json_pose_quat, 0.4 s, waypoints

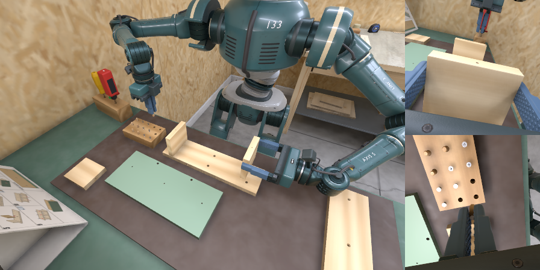R 354 -269 996, 0 0 -100, -100 -2 0, 6. L 380 125 989, 1 -100 -1, -100 -1 -1, 100. Base. Camera 773 186 1429, -62 -36 -70, -48 88 -2
{"right": {"position": [0.354, -0.269, 0.996], "rotation": [0.002, 0.715, -0.699, 0.000], "gripper": 0.006}, "left": {"position": [0.380, 0.125, 0.989], "rotation": [0.494, 0.503, -0.504, 0.499], "gripper": 0.100}, "base": [0.000, 0.000, 0.000]}

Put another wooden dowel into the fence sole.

{"right": {"position": [0.384, -0.126, 1.017], "rotation": [0.001, 0.778, -0.628, -0.002], "gripper": 0.000}, "left": {"position": [0.380, 0.126, 0.989], "gripper": 0.086}}
